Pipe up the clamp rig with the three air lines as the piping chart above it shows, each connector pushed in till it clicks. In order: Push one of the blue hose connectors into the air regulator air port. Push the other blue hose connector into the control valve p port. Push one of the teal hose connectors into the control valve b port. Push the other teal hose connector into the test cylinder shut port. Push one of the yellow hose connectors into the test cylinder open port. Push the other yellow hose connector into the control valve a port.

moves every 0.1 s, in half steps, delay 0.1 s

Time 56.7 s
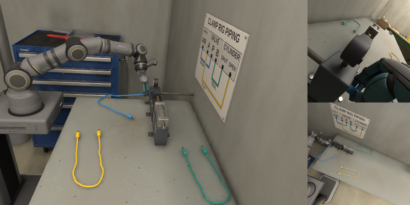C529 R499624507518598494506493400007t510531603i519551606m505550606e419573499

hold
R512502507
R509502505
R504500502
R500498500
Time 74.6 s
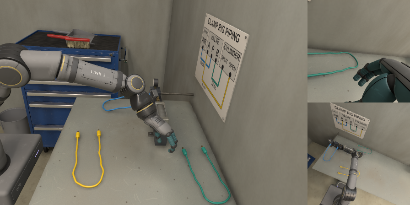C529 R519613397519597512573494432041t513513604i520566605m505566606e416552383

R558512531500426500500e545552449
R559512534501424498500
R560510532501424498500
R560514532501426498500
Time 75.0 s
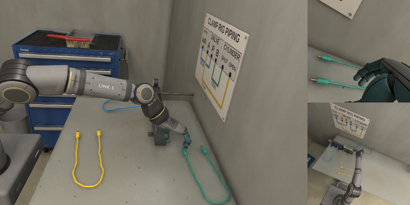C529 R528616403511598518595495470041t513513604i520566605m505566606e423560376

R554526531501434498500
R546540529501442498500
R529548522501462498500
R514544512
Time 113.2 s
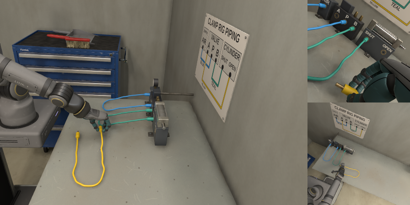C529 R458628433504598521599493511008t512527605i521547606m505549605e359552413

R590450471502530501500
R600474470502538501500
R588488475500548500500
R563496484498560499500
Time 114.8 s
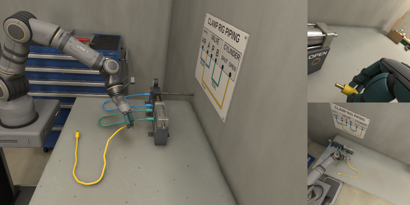C529 R486618428522597501528494404008t512527605i521547606m505549605e394543446

R536532506499542502500
R532532504499524502500
R521524502
R512512502
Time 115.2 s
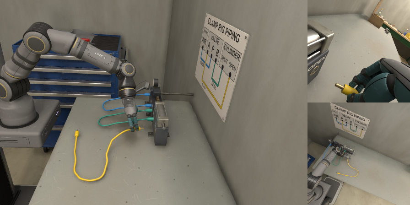C529 R491622429521598495501495400008t512527605i521547606m505549605e406551447

R504504500
hold
Rt505516495
hold
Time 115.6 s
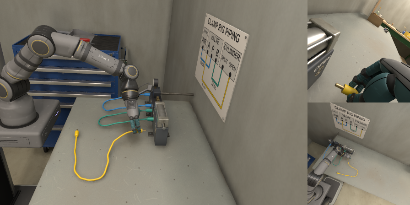C529 R493624429521598494499494400008t512527605i521547606m505549605e408553447

hold
hold
R513498500501506498500
R526498503501510498500
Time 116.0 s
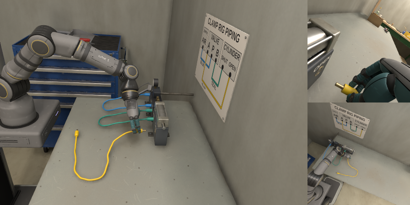C529 R493624429521598494499494400008t512527605i521547606m505549605e408552447

R538500502500514500500
R541500504498512499500
R536500501498510499500
R529500502
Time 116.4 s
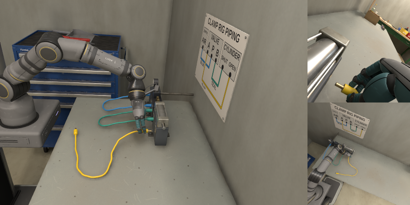C529 R499624429521597492491494401008t512527605i521547606m505549605e414558448

R518500501
R512498502
R506498501
hold
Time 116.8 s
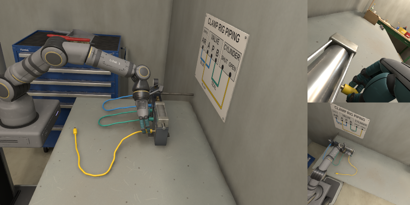C529 R502624430521597492490494401008t512527605i521547606m505549605e417561449

hold
R503500499t505520492i497488495m499491495
R504500502t507533484i495481492m499485492
R508500502t509543473i493476487m499480487
R510500503t507542473m499480488
R512502502t508542472i493475486
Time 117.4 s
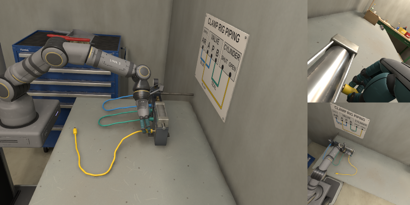C529 R503624430521597492490494401007t512528604i521547606m504548605e418562449

R513502505t508542472m499479487
R515500506
R516500509
R516502509
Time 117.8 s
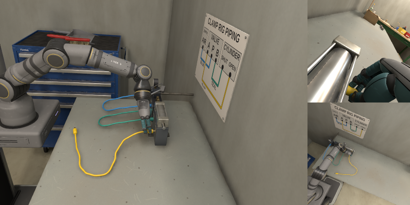C529 R504624430521597492489494401006t510530604i521547606m505549605e419564449

R517502511
R518502512
R520502513
R522504514i493474486
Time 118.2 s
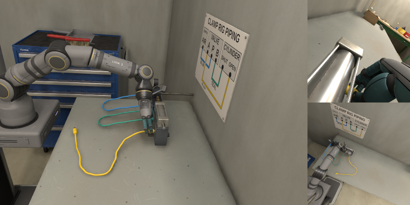C529 R505624430521597491489493401006t509530604i521547606m505550605e420565450

R525504513
R522506514t510539475i493475487
Rt506518488i496485492m499480489
Rt506512493i497491495
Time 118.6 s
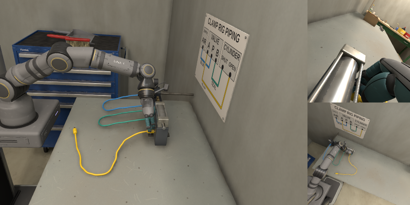C529 R507622430522597491489493401000t511549596i519538603m505550606e421567451

hold
Rt506511493m499478488
Rt506512491i497492495m499477487
R503508506t505509494i498494497m499479489
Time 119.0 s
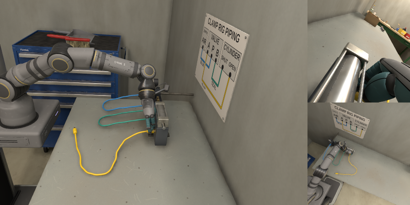C529 R508623431521597491489493401000t511552594i517532601m505551606e421567451

R502502501t503494503i501505501m499489494
R501500498t501476510i503518503m499501498
R501500498t500471511i504521503m499506499
R496502498500496500500t501473510i504521503m500506499
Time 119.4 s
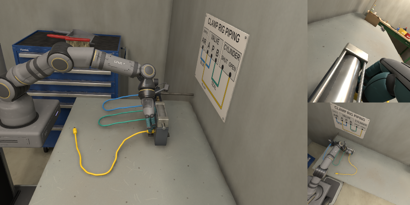C529 R508623431521597492490494401000t510545598i518538601m505552605e421567451

R486510497498486499500t501477506i504516503e480472482
R476512494496478500500t501487502i501508501m500501500
R467510494496474500500t500496500i499503501
R471508496496478500500i499501501
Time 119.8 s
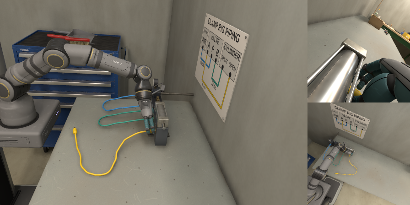C529 R505624430522597492498492400024t512521606i522557604m505557605e418563448

Rt500501499i499499500
Rt501501499i499499500
hold
hold
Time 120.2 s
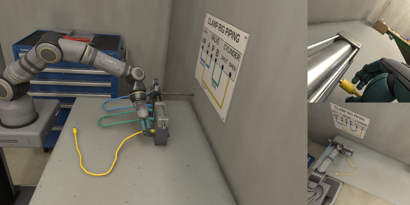C529 R502625430523597492506490401023t512522605i521557605m505557605e414558447

hold
R500500500
hold
R498500499
R498500499
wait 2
Rt500502500i500499500m500498500
Rt500504500i500497500m500495500
Rt500504500i500496500
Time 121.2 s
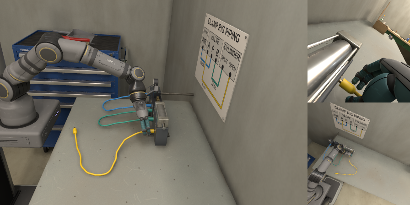C529 R502625430523597492506490401021t513523604i520556605m505556605e414558447

Rt500504500m500495500
Rt500504500i500496500m500495500
Rt500504500i500496500m500495500
Rt500504500i500496500m500495500
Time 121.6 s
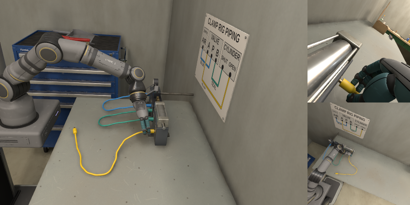C529 R502625430523597492506490401011t513528604i520552605m505549605e414558447

Rt500499500i500501500m500495500
Rt500499500m500494500
Rm500494500
Rt500502500m500497499
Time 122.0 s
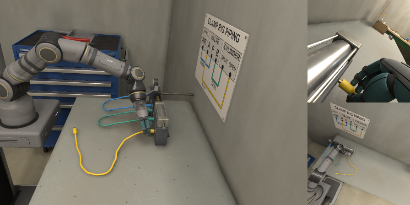C529 R502625430523597492506490401010t512527605i520552605m505546606e414558447

Rt502516495i499493498m499492495
Rt503529487i498486495m498486491
Rt505536480i497482493m498481488
Ri497484493
hold
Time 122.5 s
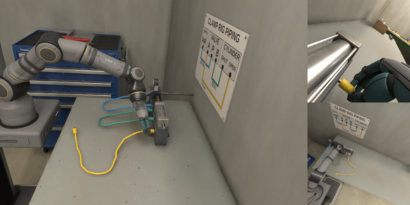C529 R502625430523597492506490401004t513530604i521549604m506545606e414558447

Rt505535480
Ri496484493m498480488
hold
R502500501
R504500502t506536480i493485494
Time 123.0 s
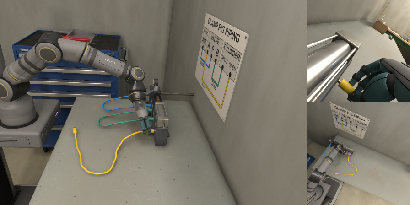C529 R502625430523597492506490401004t512530604i524548604m505545606e414558447

R507500504
R512500504
R514500503
R517500502i495483492m498479487
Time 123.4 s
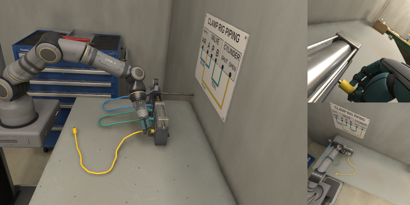C529 R502625430523597492506490401004t512530604i521549605m505545606e414558447

R519500503
R521500502
R523500503
R526502503
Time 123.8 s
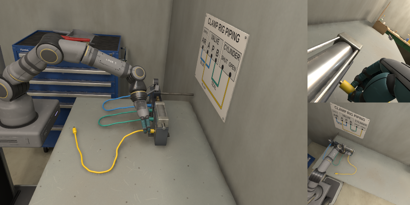C529 R502625430522597492506490401004t512530604i518549605m505544606e415559447

R526502503
hold
hold
hold
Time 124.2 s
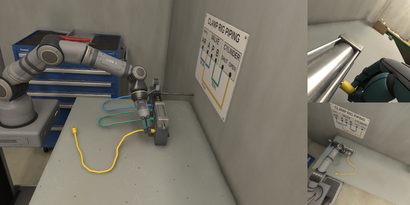C529 R503624430522597492506490401004t511530604i518549605m505544606e416560448

hold
hold
hold
R512502502
R508502502
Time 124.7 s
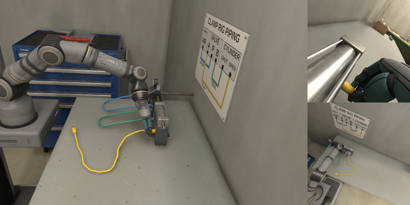C529 R504624430522597492506490401004t511530604i518549605m505544606e416560448

R503500499
R500500500
R498500499
R498500499
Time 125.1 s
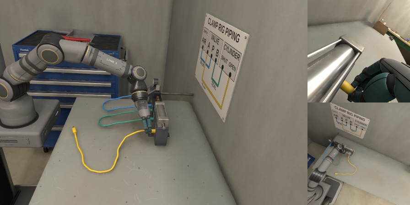C529 R504624430523597492506490401004t512530604i518549605m505544606e415559447

hold
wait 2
Rt505533483i499486494m498483490
Rt503515494i501498499m500498496
Rt501492500i501512501m500515499
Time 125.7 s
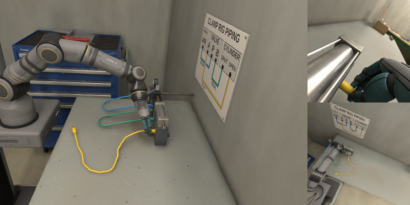C529 R503624430523597492506490401004t512530604i519548605m506545606e414558447

R500500500t500483500i501517500m500520499
Rt501480500i500517500m499520499
Rt500487500i500509500m499510500
Rt500495500i500502500m500503500
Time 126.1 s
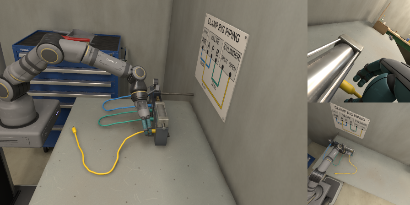C529 R503624430523597492506490401038t513515604i520566605m505565605e414558447

hold
Rt500501500
hold
R497492501
R495482502
R487464502
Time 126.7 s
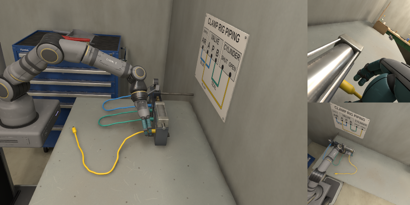C529 R503624430523597492506490401040t513513604i520566605m506566605e414558447

R477446501
R464438499
R452438497
R448450495
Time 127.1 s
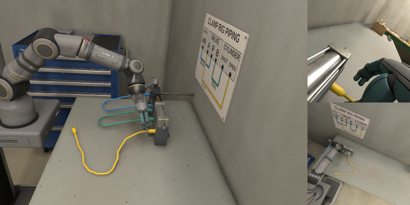C529 R500617430523597492506490401040t513513604i520566605m506566605e410554448

R454462496
R470476497
R485488499
hold
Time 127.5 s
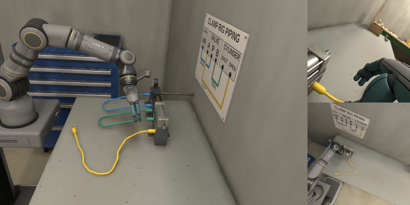C529 R492609430523597492506490401040t513513604i520566605m506566605e402547448

hold
hold
B499504500
B498515500
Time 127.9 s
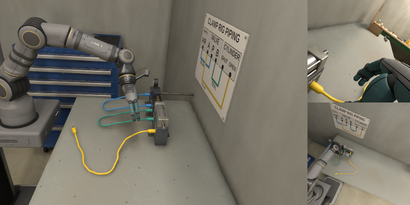C529 R491609430523597492506490401040t513513604i520566605m506566605e401547448

B496531500
B494545501
R499498506 B492552501
B492552500
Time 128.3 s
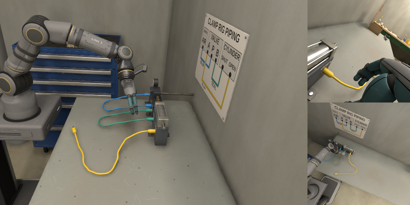C529 R488609444523597492506490401040t513513604i520566605m506566605e399547460

B493547500
B495536501
B498520500
hold
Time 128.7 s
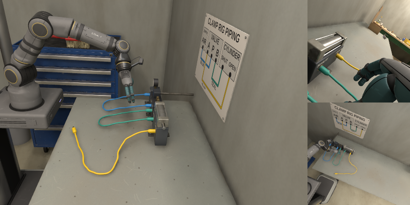C529 R484609463523597492506490401040t513513604i520566605m506566605e394547480

hold
hold
hold
hold
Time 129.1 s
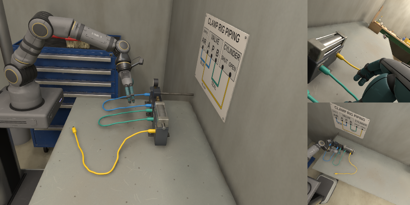C529 R484609463523597492506490401040t513513604i520566605m506566605e394547481

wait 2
R497500485500488500500
R495500468500474500500
R490500442502454501500
R487500423502438501500
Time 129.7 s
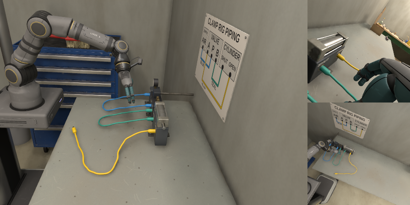C529 R484609461524597493512490401040t513513604i520566605m506566605e392546480

R479502412502426501500
R474502413502422501500
R465504422502424501500
R459504433500426500500
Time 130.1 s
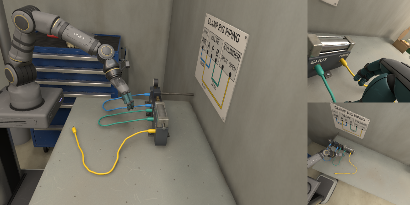C529 R480610448522597504550492414040t513513604i520566605m506566605e381541477

R449508443500428500500
R442508451498430499500
R429510459498430499500
R414514470500426500500
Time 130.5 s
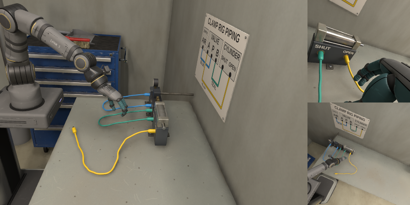C529 R473611439518597513578494438040t513513604i520566605m506566605e372540469

R400514478501422498500
R393512483501420498500
R388512485501418498500
R387516487502418501500e411572425
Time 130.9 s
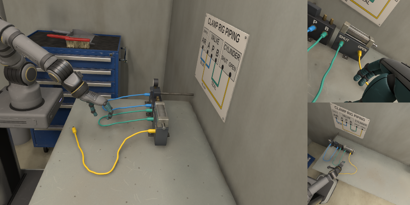C529 R458614434511598519597493476040t513513604i520566605m506566605e356546453

R390526489501422503500e429572437
R401540494501430503500
R423550499501446503500
R454550505501466503500
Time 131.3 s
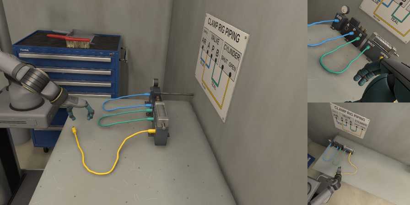C529 R437618431501598522596493527040t513513604i520566605m506566605e343557442

R480542507
hold
hold
hold
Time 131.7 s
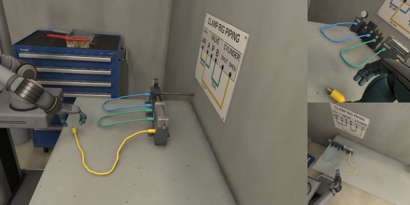C529 R431625432498598522591493541040t513513604i520566605m506566605e341562439

hold
R501516503t500502500i500498500m500498500
R499530506499502502500t500505500i500495500m500495500
R497542510
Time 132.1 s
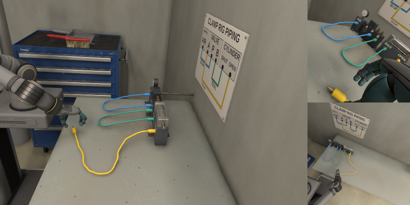C529 R431627432497598522591494541038t513514604i520565605m506565605e341562439

R499544511t500504500i500495500m500495500
R500538509t500504500i500495500m500495500
R501528507i500495500m500495500
R500516504t500504500i500495500m500495500
